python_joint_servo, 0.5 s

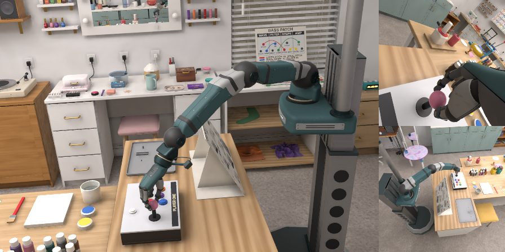R joints -41 72 50 21 0, 629 518 118, 0 0 -100, 75 66 0, 12, tips 4 29 124, 26 66 125, 7 44 69. Torso joints 726. Base. Camera 365 1611 899, 11 -91 -41, -99 -9 -5
arm.servo_j([-0.719, 1.249, 0.877, 0.367, -0.003])
arm.gripper.move(0.012)
arm.move_thumb(0.004, 0.029, 0.124)
arm.move_index(0.026, 0.066, 0.125)
arm.move_middle(0.007, 0.044, 0.069)
torso.move(0.726)
base.move(0.000, 0.000, 0.000)

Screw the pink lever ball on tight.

arm.servo_j([-0.719, 1.247, 0.880, 0.366, -0.003])
arm.gripper.move(0.001)
arm.move_thumb(0.018, 0.029, 0.123)
arm.move_index(0.015, 0.065, 0.124)
